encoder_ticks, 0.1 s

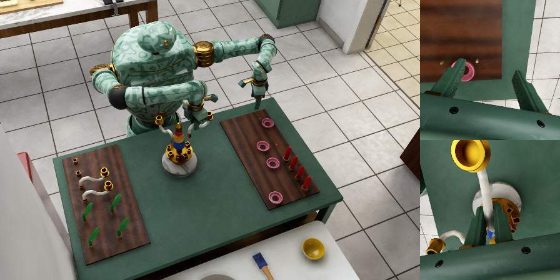R joints 132 1 -92 76 -103 117 -70, 501 52 199, -1 0 -100, 96 27 -1, 12. L joints 114 87 -78 125 -128 135 -117, 395 398 123, 0 0 -100, -96 27 0, 70. Torso joints 177. Base. Camera 1548 -370 1509, -57 27 -78, 38 92 4
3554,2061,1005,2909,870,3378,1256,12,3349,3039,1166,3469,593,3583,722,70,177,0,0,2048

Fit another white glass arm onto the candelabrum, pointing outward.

3528,2081,1001,2943,859,3349,1278,3,3348,3040,1166,3469,594,3583,722,70,177,0,0,2048
